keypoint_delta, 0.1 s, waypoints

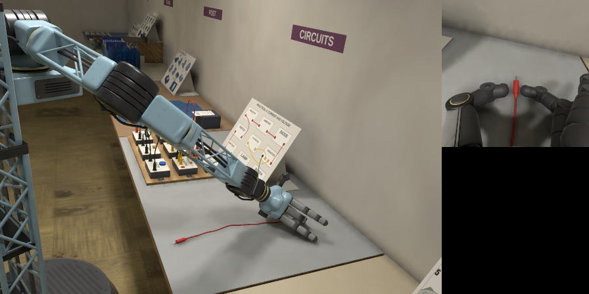R 328 699 1079, 78 57 25, 40 -15 -91, 20, tips 0 -24 158, 30 124 158, 0 19 160, -30 124 157. Base. Camera 712, 3 39 92, 100 -8 0

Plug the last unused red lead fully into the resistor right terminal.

R501510500503498496500499504t500502501i500501499m500501500r500500499 B500500501
